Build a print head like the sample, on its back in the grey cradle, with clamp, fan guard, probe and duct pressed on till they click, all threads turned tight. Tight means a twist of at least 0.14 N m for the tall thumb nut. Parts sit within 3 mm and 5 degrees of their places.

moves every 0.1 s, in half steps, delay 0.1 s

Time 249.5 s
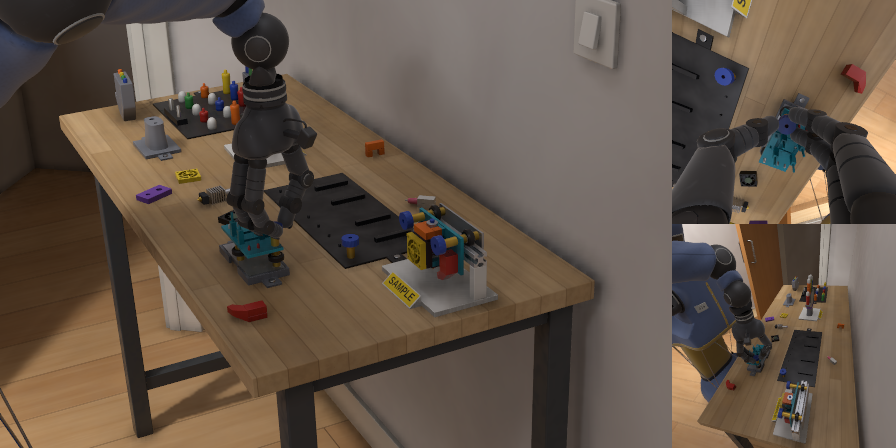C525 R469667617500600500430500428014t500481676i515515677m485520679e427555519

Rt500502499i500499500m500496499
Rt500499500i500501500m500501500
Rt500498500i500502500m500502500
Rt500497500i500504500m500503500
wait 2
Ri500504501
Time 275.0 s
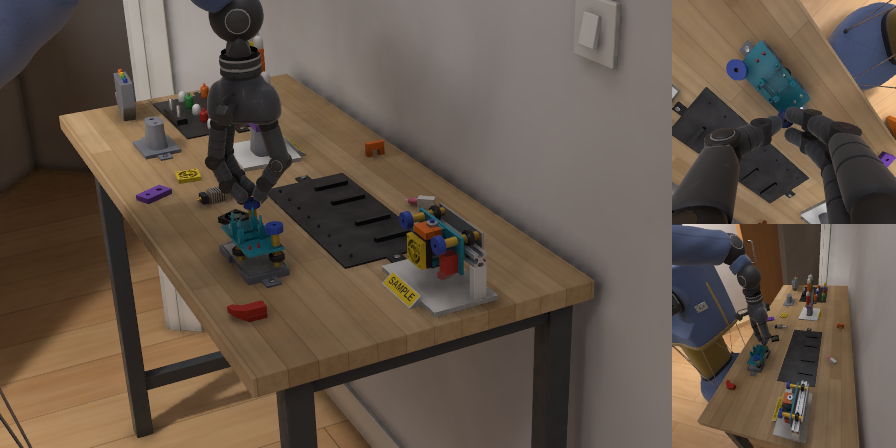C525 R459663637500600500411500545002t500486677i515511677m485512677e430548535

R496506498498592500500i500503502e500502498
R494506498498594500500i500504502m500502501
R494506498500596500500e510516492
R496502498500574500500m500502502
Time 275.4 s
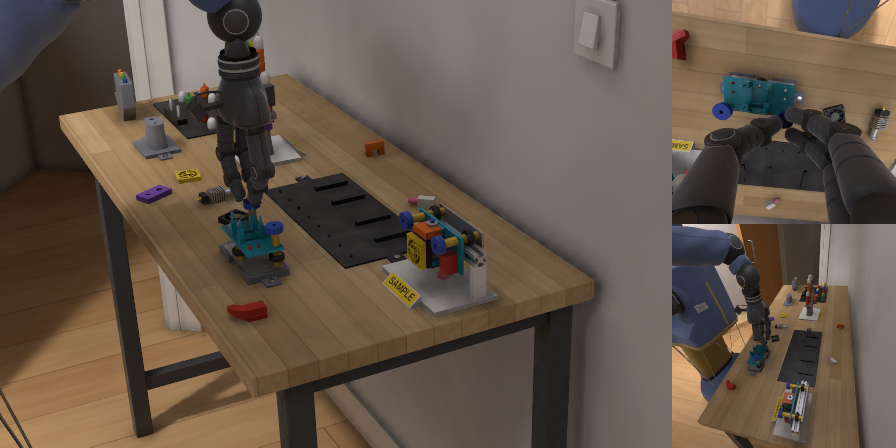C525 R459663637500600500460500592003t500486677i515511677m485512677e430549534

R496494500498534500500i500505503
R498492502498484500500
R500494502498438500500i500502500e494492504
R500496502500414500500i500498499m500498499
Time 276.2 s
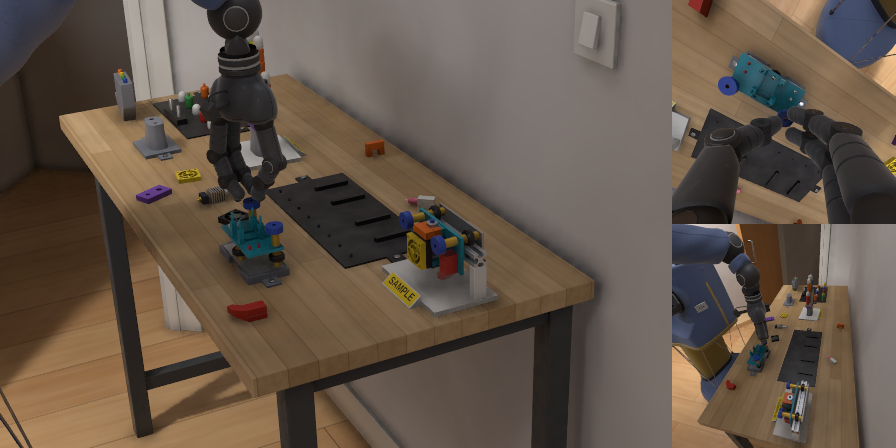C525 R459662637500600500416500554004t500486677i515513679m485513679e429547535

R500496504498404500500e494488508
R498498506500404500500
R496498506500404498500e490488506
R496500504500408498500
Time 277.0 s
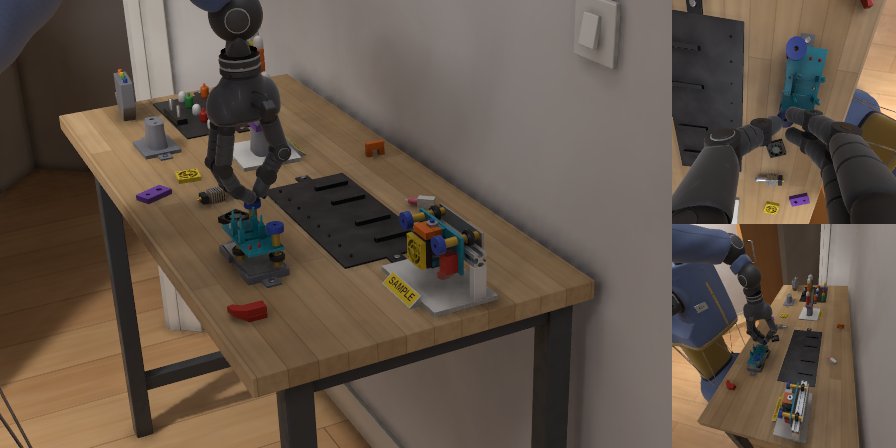C525 R459663638500600500408500460003t500486677i515511677m485513678e427544537

R500506498500594500500
R498504500500600500500i500504502e515522487
R498504498500600500500i500506503m500499499
R496504500500600498500i500507504e513520487
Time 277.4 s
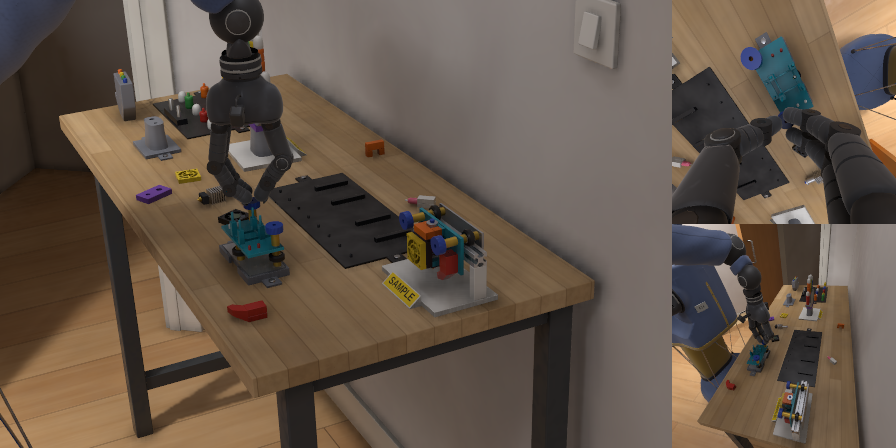C525 R459664637500600499404500529002t500486677i515508676m485514679e430547536

R496504500502596498500i500508504e509516488
R496504500502594500500t500500499i500509504m500498499e500504492
R496504498502594500500i500511505
R494504500500596500500e510516492
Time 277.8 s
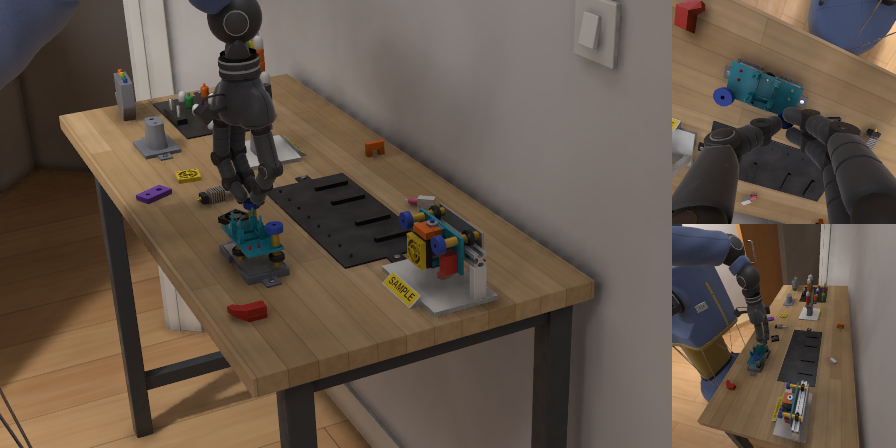C525 R459664637500600500439500579002t500486677i515508676m485513678e430548535

R494504500500586500500i500513506
R496504502500550500500m500497499
Ri500514506
R496504500500504500500i500515506
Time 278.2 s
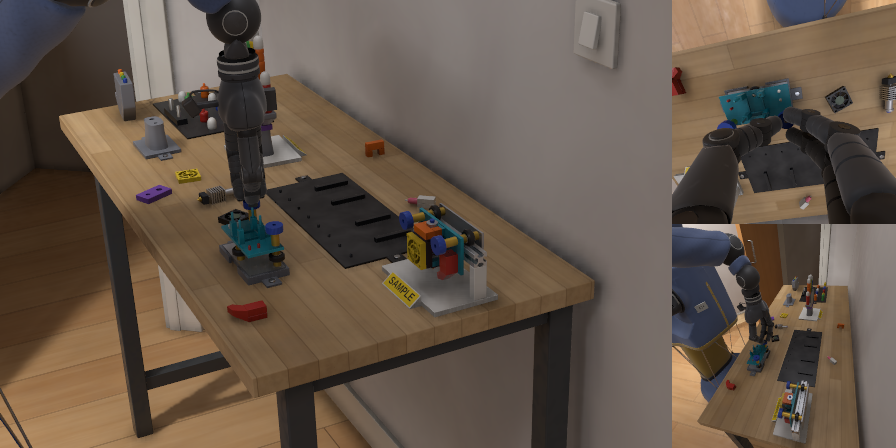C525 R459663637500600500482500598002t500486676i515508676m485513678e431550534

Ri500516506
R496502502t500500501i500517507
R496496502i500518507m500496499
R496492502500488500500e494494500
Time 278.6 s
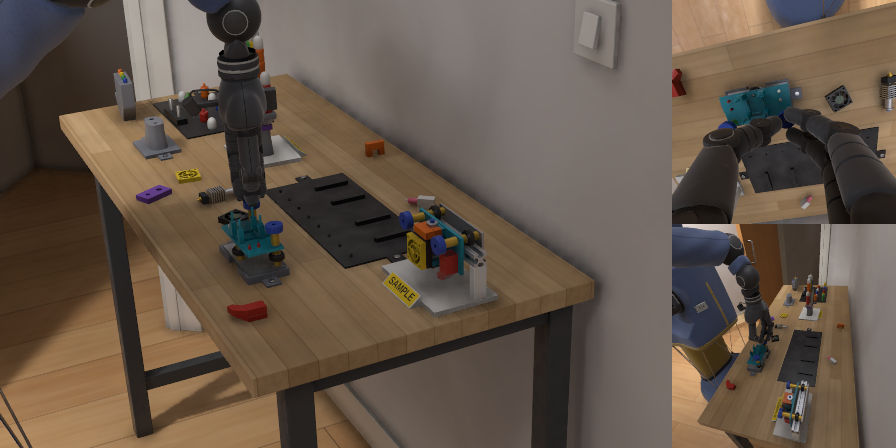C525 R459663637500600500483500598004t500486677i515512679m485514679e431550533

R498494502500452500500i500515505e492490502
R500498502498420500500m500501500
R500498504498408500500i500493497e494490506
R500496504500404498500i500488495
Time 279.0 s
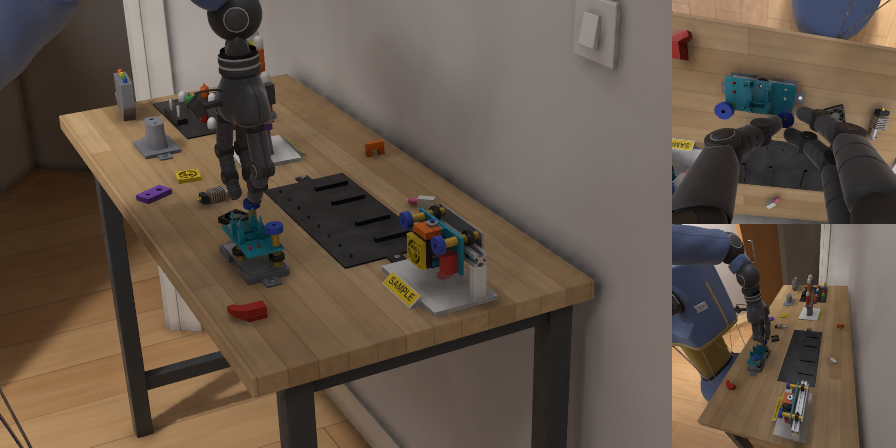C525 R459662637500600500444500583009t500486677i515526683m485511678e430548534

R500496502500404498500i500489496e490486504
R500498502500404500500i500494498
R498498506500402500500e492488508
R498498504500402500500
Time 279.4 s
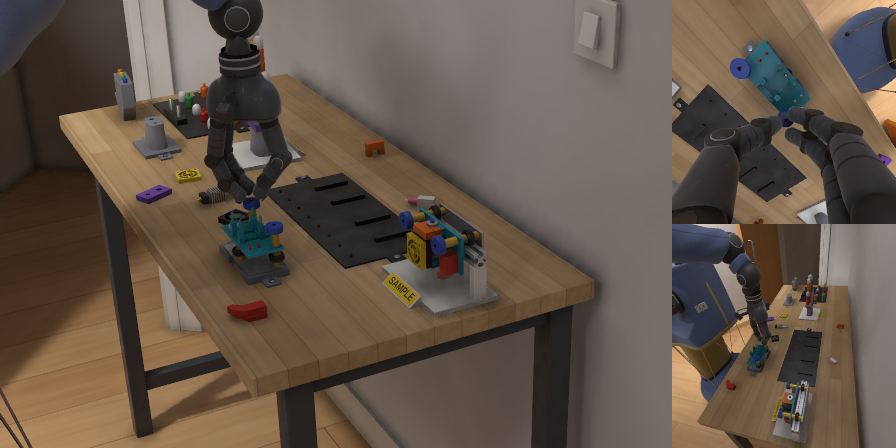C525 R459663637500600500401500515004t500486677i515513679m485512678e427544536

R498496506500404498500e490486508
R498498504500406498500
R496502504498432500500
R496510502
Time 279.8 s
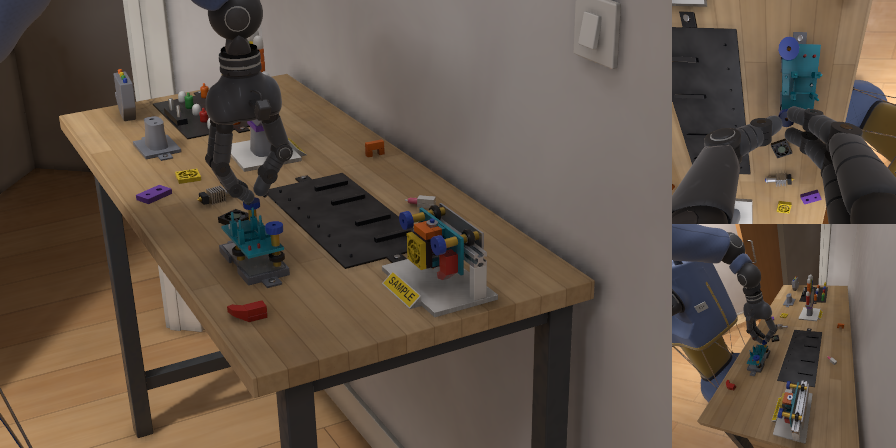C525 R459662638500600500410500456004t500486677i515513679m485512678e425541538

R498510500500524500500e508510496
R500508498502568498500e511516488
R500506498502592500500e515522487
R500506500502598500500i500503502
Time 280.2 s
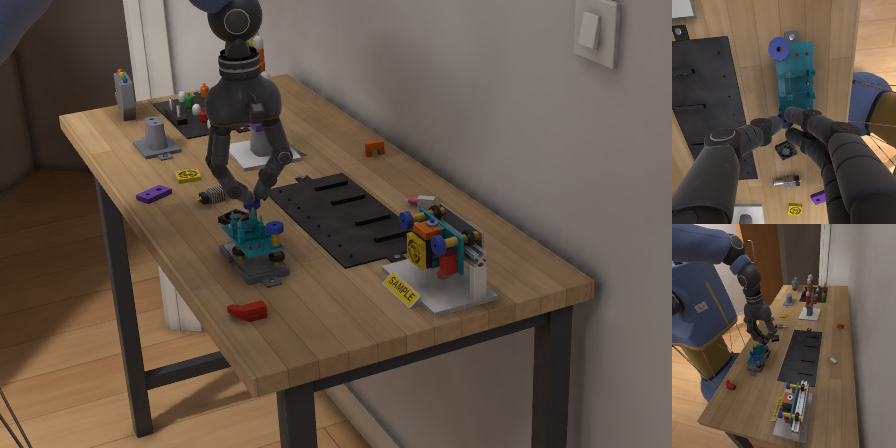C525 R459663637500600500401500490002t500486677i515509676m485513678e426542537

R498504500500600500500i500505503
R496504498500600500500i500507504e515522489
R496504500500600500500i500509504
R496504500500598500500t500500499i500510504e513520489
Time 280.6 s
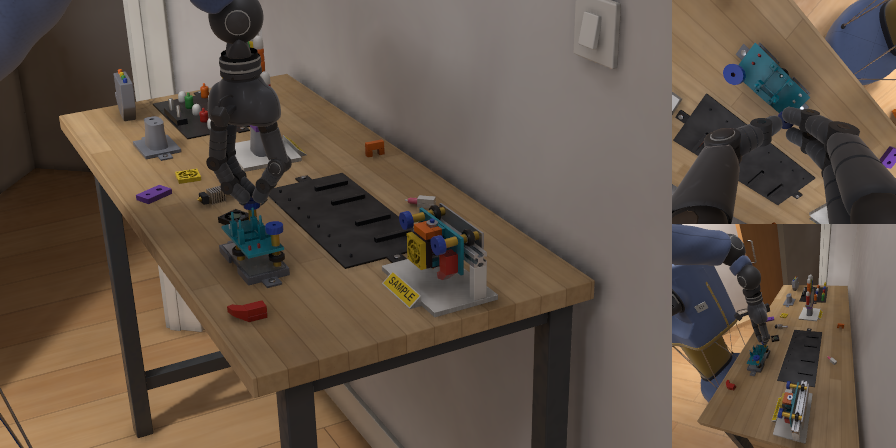C525 R459664637500600499419500559001t500486677i515507676m485514678e429546536

R496504500502598500500i500511504
R494504500500600500500i500512505m500498500e513520487
R494502500500588500500i500513505
R494494502500550500500i500514505m500497499
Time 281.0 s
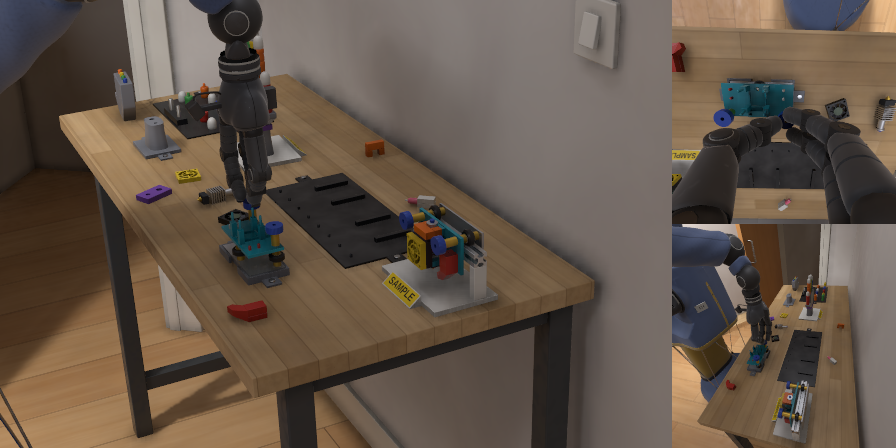C525 R459664637500600500476500597002t500486676i515508676m485514679e431549534

R496490502500504500500i500515506
R498492502500456500500t500500501e492492500
R500496502500420498500i500498499e490486504
R500496502500406498500i500492497m500501500
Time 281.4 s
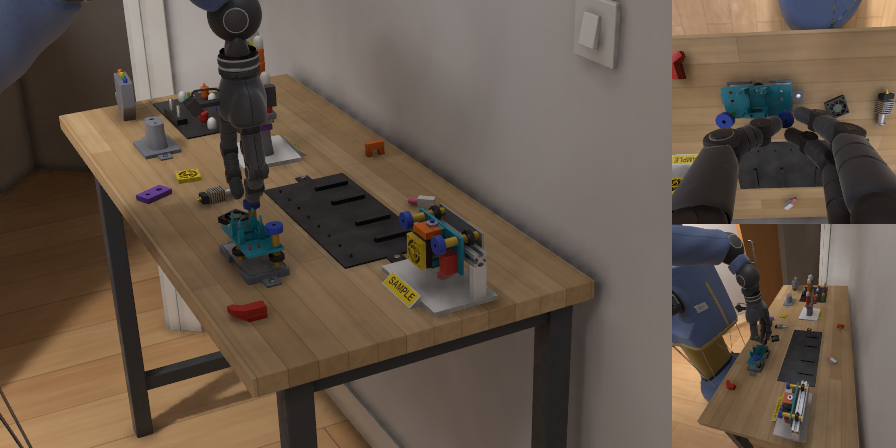C525 R459663637500600500460500592008t500486677i515522682m485511678e430549534

R500496502498404500500i500492497e494490506
R500498504498404500500i500495498
R500496506500404500500e492486508
R500498504500402500500
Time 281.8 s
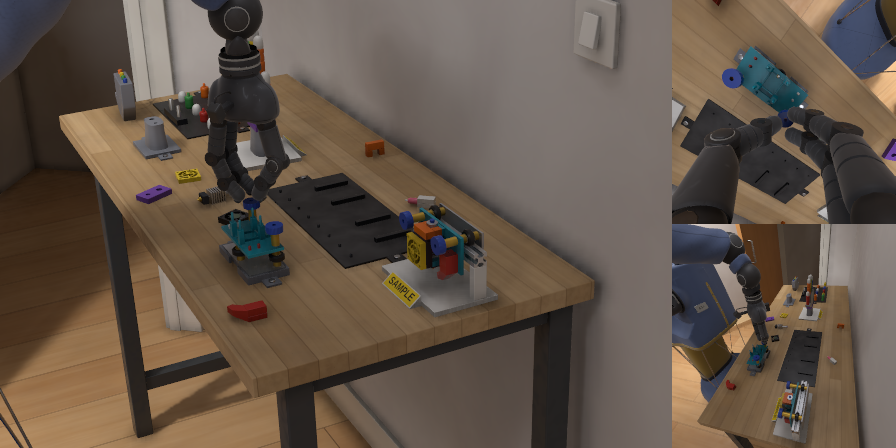C525 R459662637500600500406500533004t500486677i515513678m485512678e427544536

R498498504500404498500e490486506
R498498506500404498500
R496496504500404500500e490488508
R498502502500432500500
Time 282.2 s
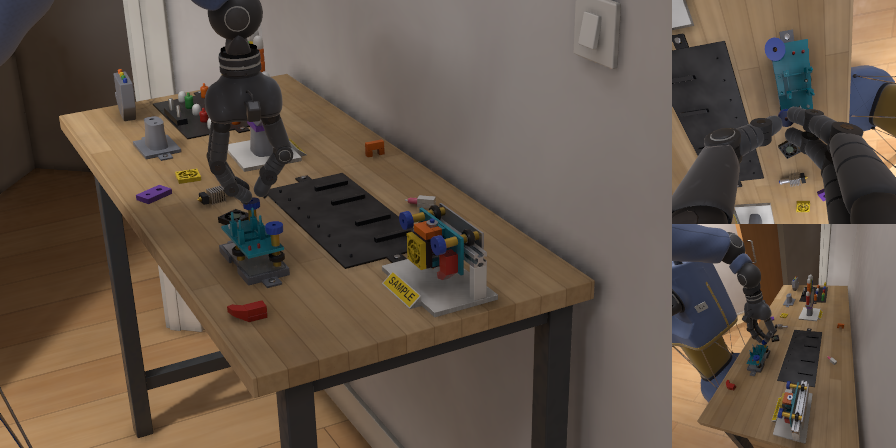C525 R459662638500600500405500470004t500486677i515513678m485512678e425542538

R498510502
R498510500500524500500
R500506500500568500500e514518493
R500506498500592500500i500501501m500501501
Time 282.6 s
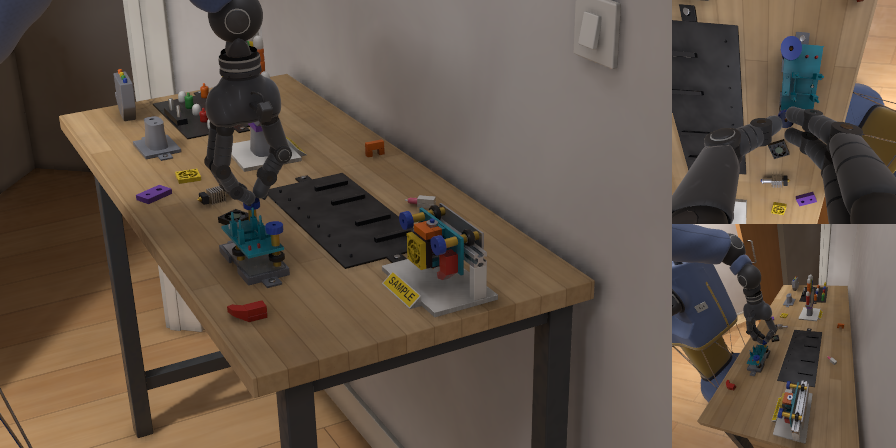C525 R459663638500600500407500464003t500486677i515511677m485512677e425541538

R498506498500598500500e515522489
R498506498500600500500i500502502
R498506498500600498500i500503502m500501502e514520491
R498506498500600498500i500504502
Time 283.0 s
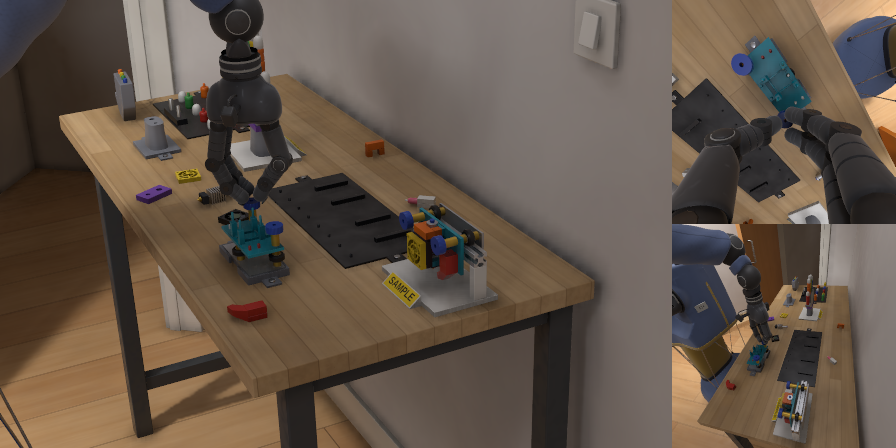C525 R459663637500600500410500543002t500486677i515510677m485512677e428546535

R496506498500600500500e514520493
R496508498500598502500i500505502
R494508498500598500500m500502502e514522495
R494504498498588500500e510516496
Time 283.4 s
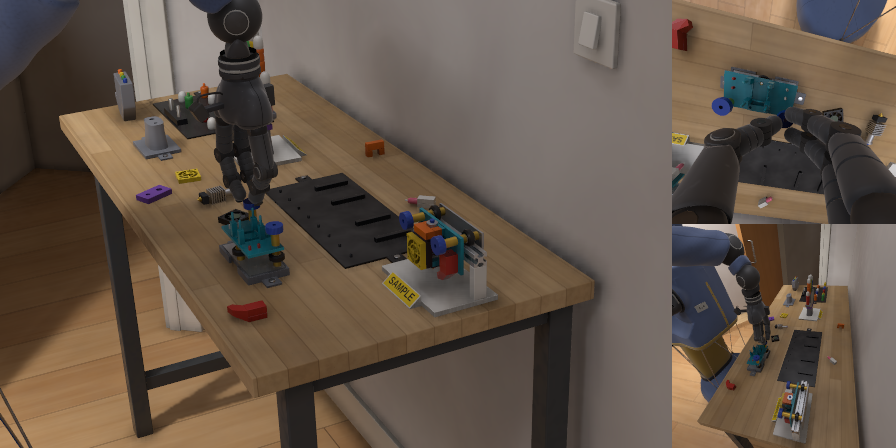C525 R459663637500600501461499592002t500486677i515511677m485512678e430549533

R494498500498550500500i500505503
R496494502498506500500i500504502
R498494502498456500500i500502501e496492504
R500496502498420500500i500498499m500501500
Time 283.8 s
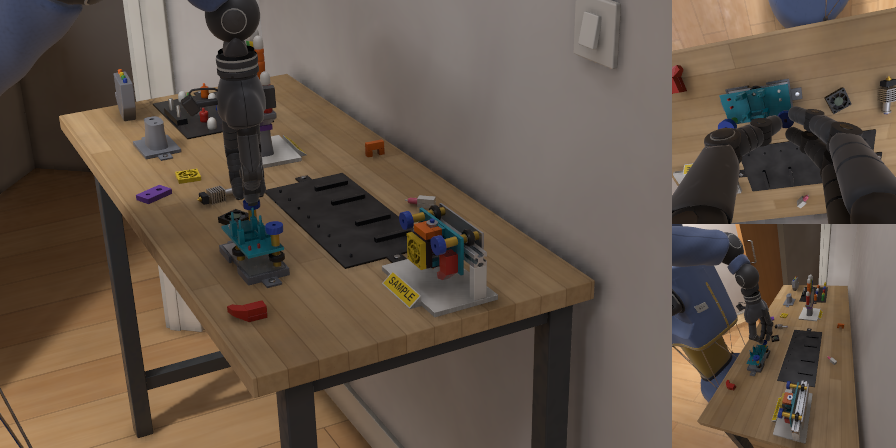C525 R459663637500600500467500595006t500486677i515515680m485514680e430548534

R500496504500406500500m500499499e494488506
R500496504500404500500
R500496502500402500500i500499499m500499499e492488506
R500498504500402500500i500499499
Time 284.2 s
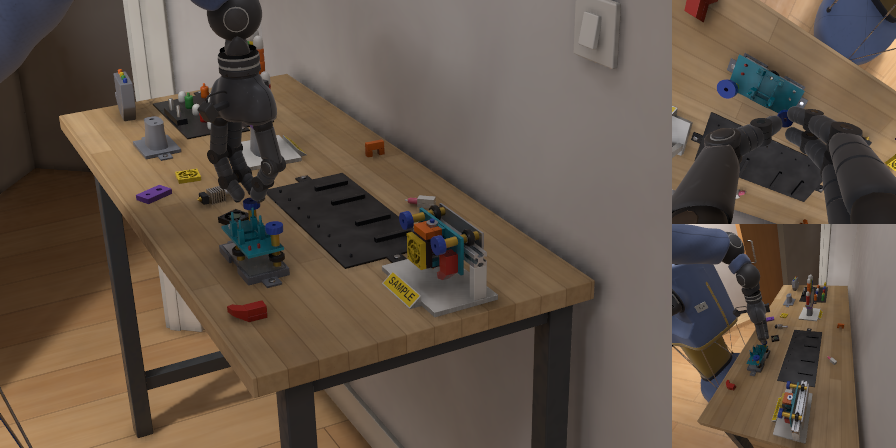C525 R459662637500600500413500550004t500486677i515513679m485513679e428545535

R500498504500404498500e492488510
R498498504498404498500
R496496506500404498500e490486510
R498498504500404500500
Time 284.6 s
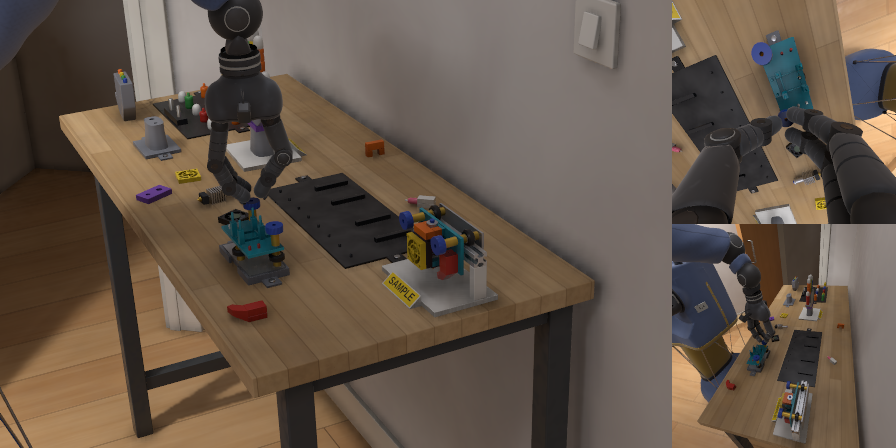C525 R459662638500600500401500487003t500486677i515512678m485512678e426543537

R498504502500432500500
R498510502
R498510500500524500500e506508498
R500508500500568500500e510516494
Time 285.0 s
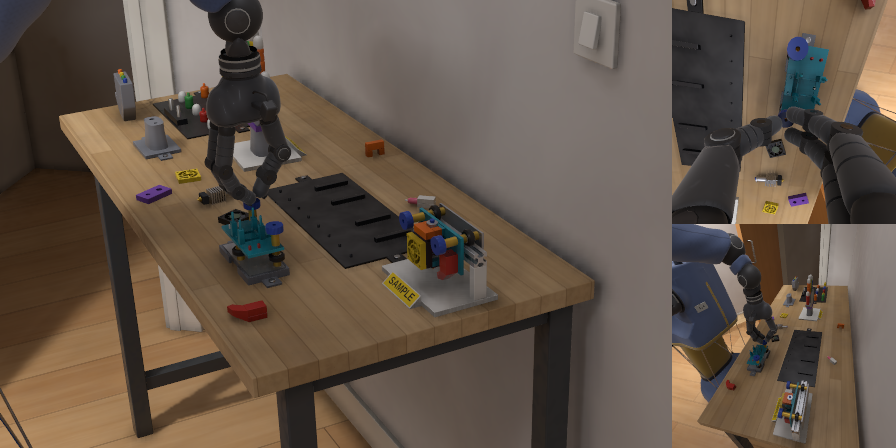C525 R459663638500600500410500457003t500486677i515511677m485512677e425541538

R500506500500592500500e516522491
R500506498500600500500m500502501
R498506498500600500500i500502501e517524487
R498506498500600498500i500503502
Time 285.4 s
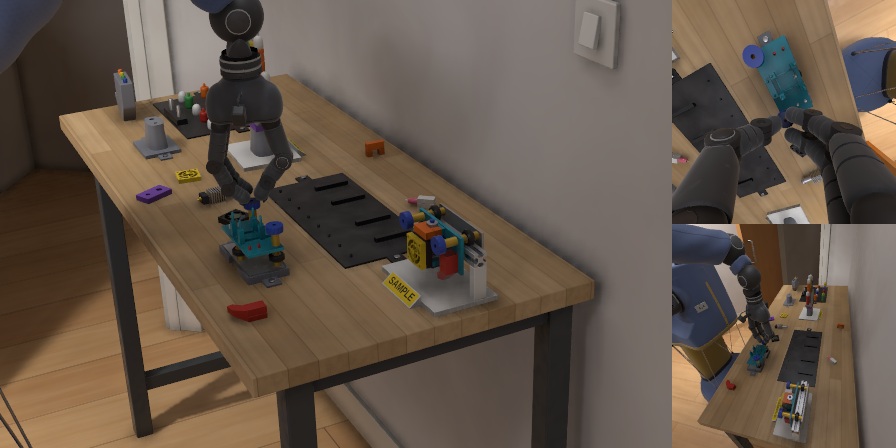C525 R459663638499600500401499517003t500486677i515511677m485512677e427544537

R496506498500600498500e514520491
R496506498500600500500m500502502
R496506498500598500500i500504503e514520493
R494506498500598500500i500505503
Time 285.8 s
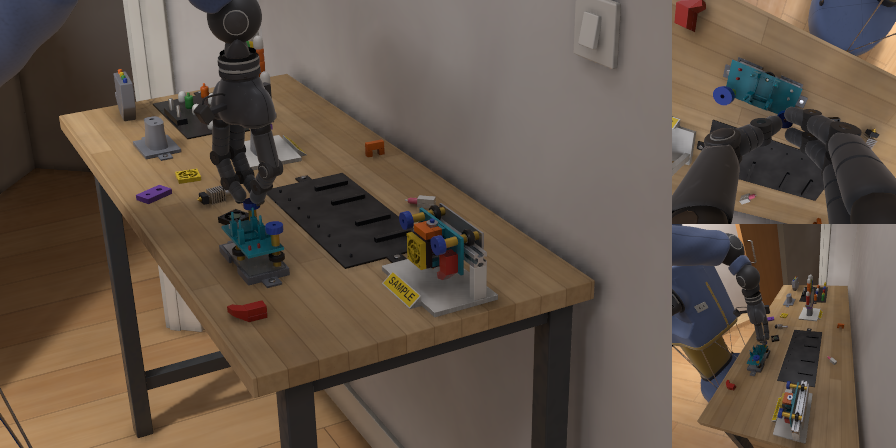C525 R459663637500600500438500579002t500486677i515510677m485512677e429547534

R494506500498588500500i500506503e512518497
R496508500498550502500
Ri500507502
R496508500500504500500
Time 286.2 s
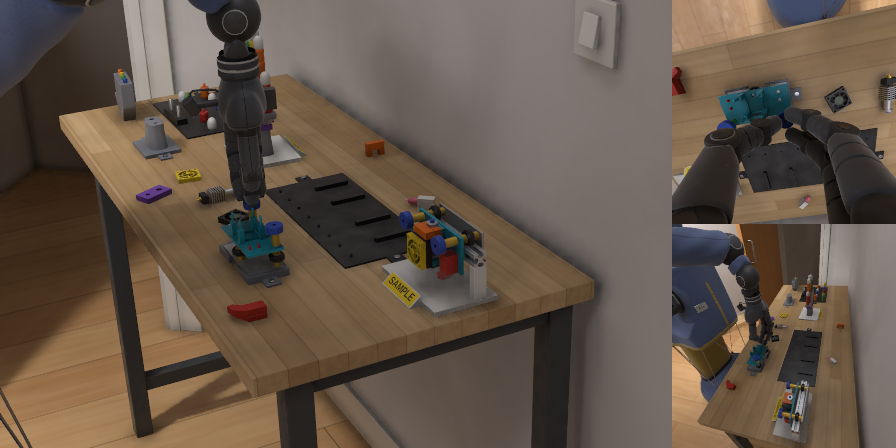C525 R459663637500600500482500598002t500486677i515510678m485513678e431550533

Ri500508502
R496508500498502500500
R496504500
R496498500
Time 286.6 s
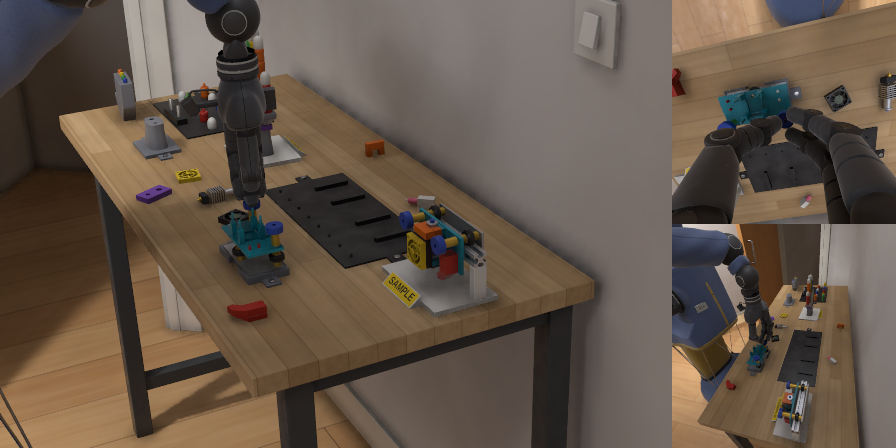C525 R458663637501600500483500598004t500486677i515513678m485513678e431550533

R498492500498490500500
R498492500498452500500i500499500e494490504
R500494502498420500500i500496499m500499500e492486506
R500496504500406500500m500499499
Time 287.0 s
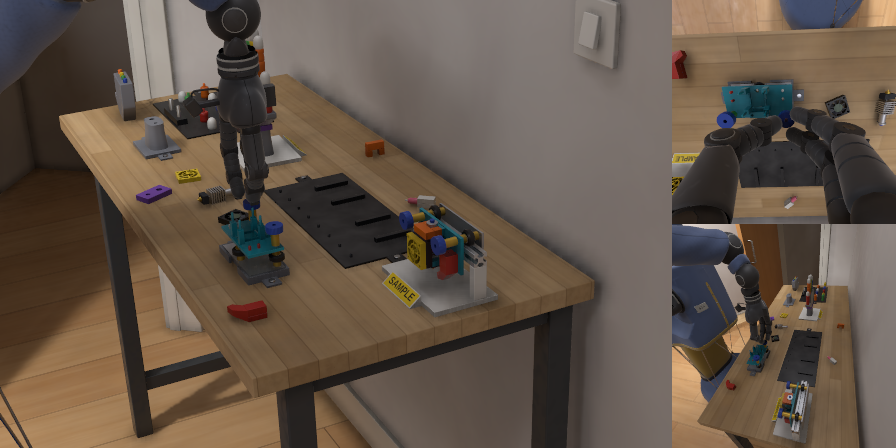C525 R459662636500600500459500591006t500486677i515517679m485514679e430549534

R500498504500404500500i500497499e492488506
R500498502500404500500
R500496504500402500500e492486508
R500498504498404498500
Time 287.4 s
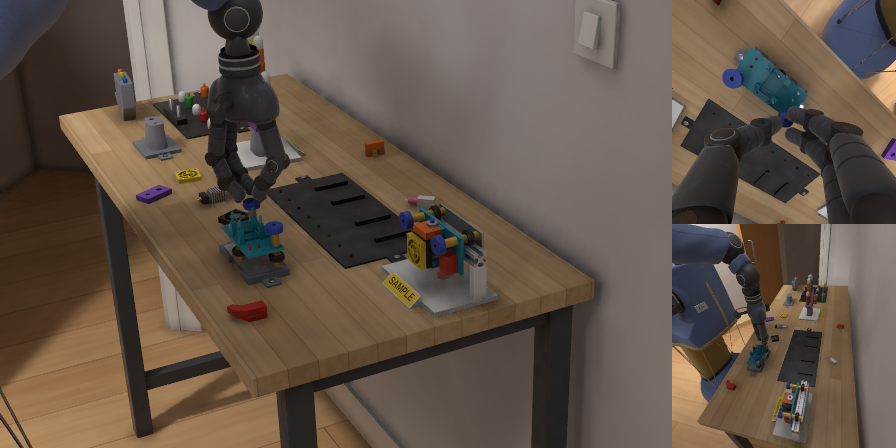C525 R459662637500600500405500533004t500486677i515513678m485513678e427544536

R498498506498404498500e492486510
R496498506500404500500
R498496504500404500500e490488506
R498502502500432500500
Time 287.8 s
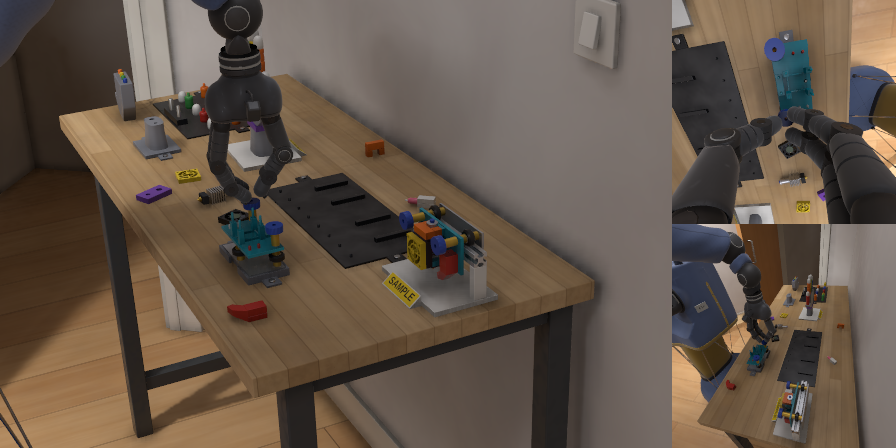C525 R459662638500600500405500470004t500486677i515513678m485513678e426542537

R496510504
R498512500500524500500
R500506498500568500500e512516491
R500504498500592500500
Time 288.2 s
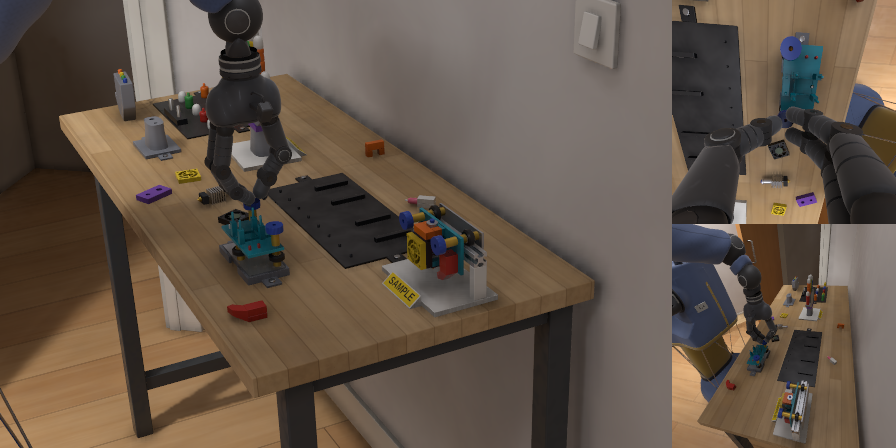C525 R459664638500600499404500472003t500486677i515510677m485513678e426542538

R498504500500598498500e515522487
R498504500502598498500i500504503
R498502500502600500500i500506503m500498499e513522487
R496502500500600500500i500507504m500497499
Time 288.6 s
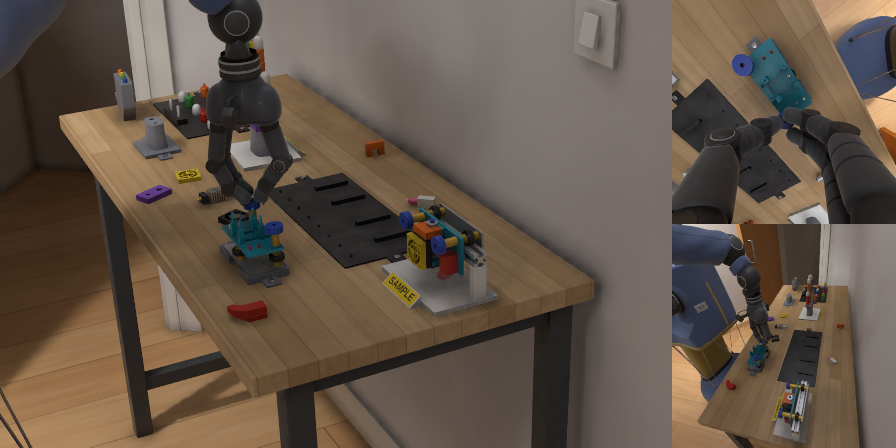C525 R459664637500600500410500543002t500486677i515508676m485514679e428546536

R496502500500598500500i500509504e514520491
R496502500502598500500i500510504
R494502500502600500500i500511505m500496499e513520489
R494500500500588500500i500512505
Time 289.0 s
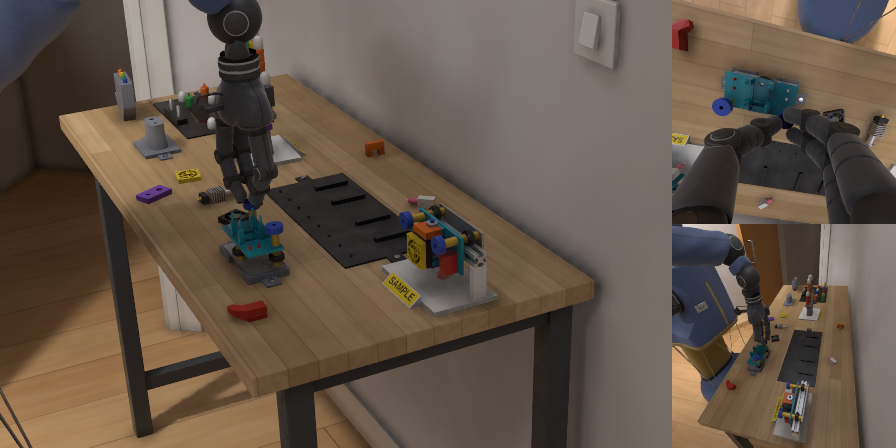C525 R459664637500600500453500588002t500486677i515508676m485514679e430548534

R496494502500550500500i500512505
R496490502500504500500i500512504m500495498
R498492500500456500500i500510503e492492502
R500496502498420500500i500500499m500500499e492488506
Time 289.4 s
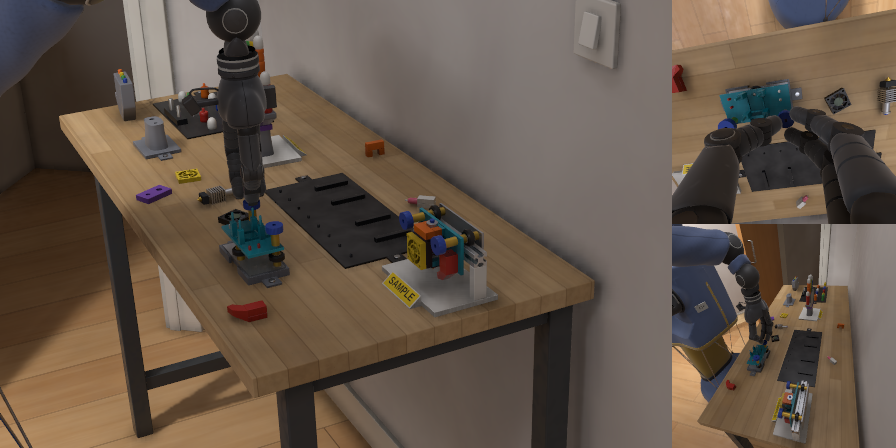C525 R458663637500600500474500597006t500486677i515518680m485511677e430549533

R500496504498406498500i500494498m500502501
R500496504500404498500i500493498e492488504
R500496504500404500500
R500498504500404500500m500501500e492488508
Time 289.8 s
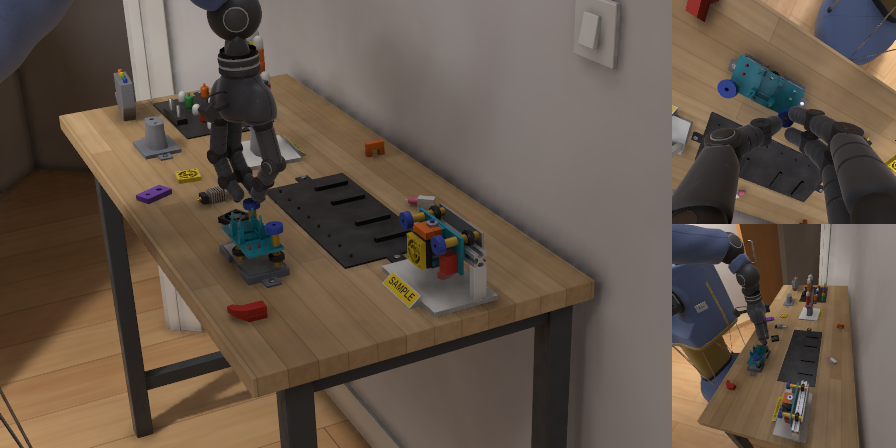C525 R459662637500600500413500550004t500486677i515514679m485512678e428545535

R500500504500404500500
R498496504500404500500e490488508
R498496506500402498500
R496498504498404498500e492486510
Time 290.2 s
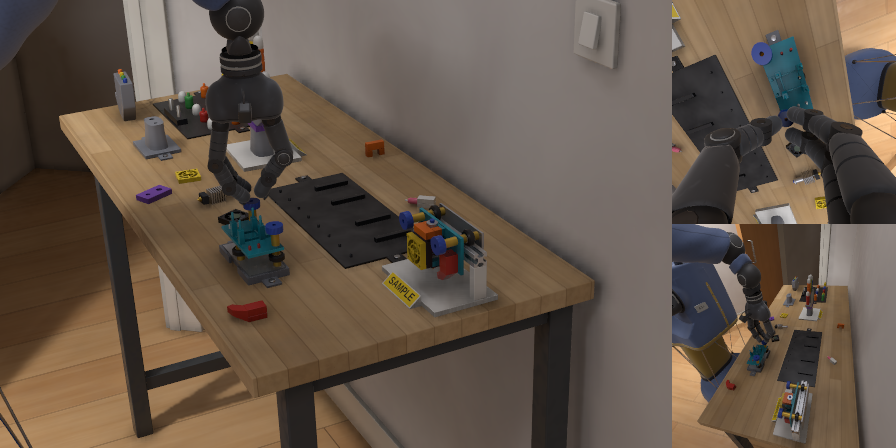C525 R459662638500600500401500488004t500486677i515513679m485513678e426543537

R496504502498434500500
R498510502500474500500
R500510500502524500500
R500506498500568500500e512518491
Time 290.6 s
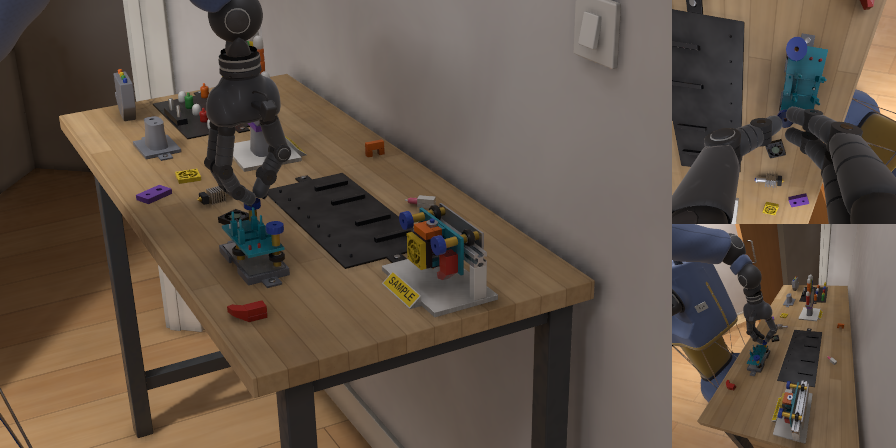C525 R459663638500600500409500458003t500486677i515512677m485513678e425542538

R500506498500592500500
R498504500500598498500e515520489
R498504500502600498500i500504502
R498504500502600500500i500506503m500497500e513520487
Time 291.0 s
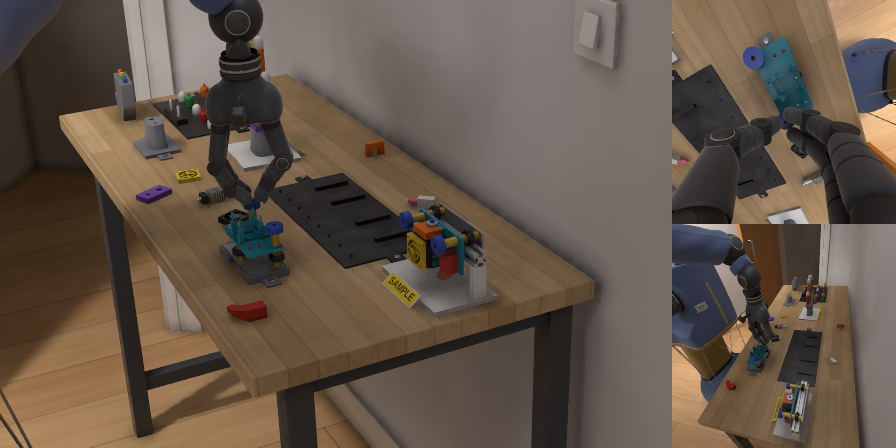C525 R459664637500600499401500517002t500486677i515508676m485514679e427544537

R496502500500598500500i500508503m500497499
R494502500500598500500i500509504
R494502500502600500500i500510505m500497499e513522487
R494502498502600500500i500512505m500497499
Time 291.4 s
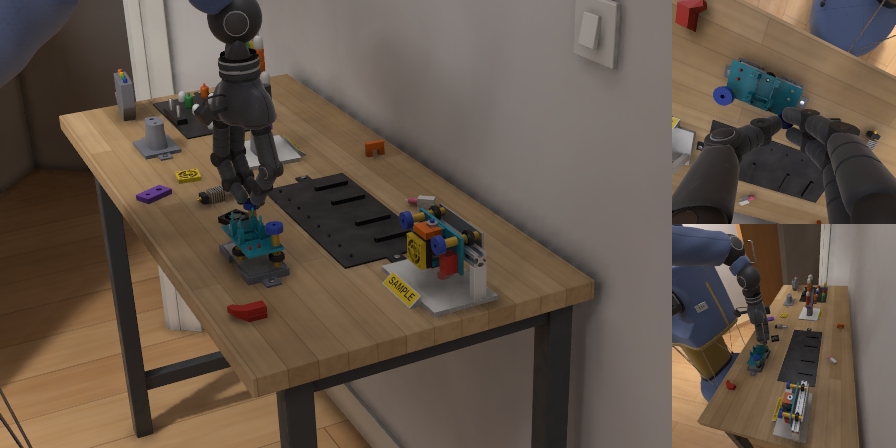C525 R459664637500600500438500578002t500486677i515507676m485513678e430547535

R494500500500588500500t500500499i500513505
R496494502500550500500i500513505e504508496
R496490502500504500500i500513505m500496498
R498492502500456500500i500511504m500496498
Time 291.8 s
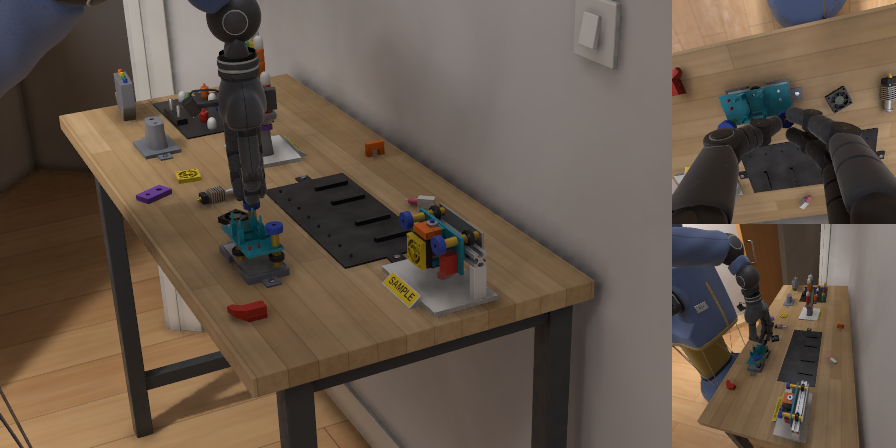C525 R458663637500600500479500598006t500486676i515518680m485512678e430549533

R500496502498420500500i500499500m500499500e494490504
R502496502498406500500i500493498m500502501
R500496504500404500500i500492497e490486506
R500498504500404500500
